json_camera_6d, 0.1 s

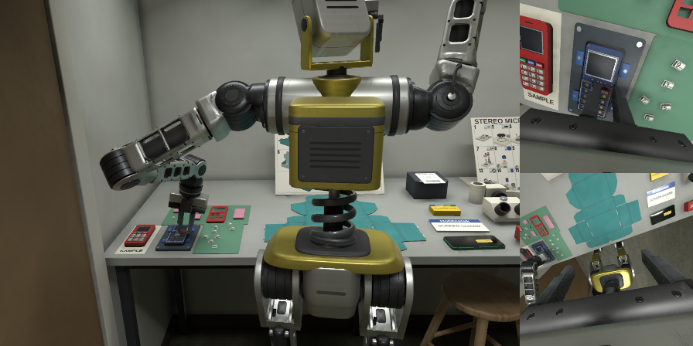R 258 -341 1131, 3 95 31, 98 3 -17, 110. L -233 173 1291, -19 92 35, 98 19 2, 20. Base. Camera 589, -3 -95 -31
{"right": {"position": [0.258, -0.341, 1.131], "rotation": [0.172, -0.311, 0.935, 0.985, 0.027, -0.172], "gripper": 0.110}, "left": {"position": [-0.233, 0.173, 1.291], "rotation": [0.043, -0.346, 0.937, 0.981, 0.190, 0.025], "gripper": 0.020}, "base": [0.000, 0.000, 0.000]}

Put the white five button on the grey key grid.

{"right": {"position": [0.258, -0.341, 1.131], "rotation": [0.171, -0.310, 0.935, 0.985, 0.027, -0.172], "gripper": 0.110}, "left": {"position": [-0.234, 0.171, 1.290], "rotation": [0.044, -0.347, 0.937, 0.981, 0.190, 0.025], "gripper": 0.027}, "base": [0.000, 0.000, 0.000]}
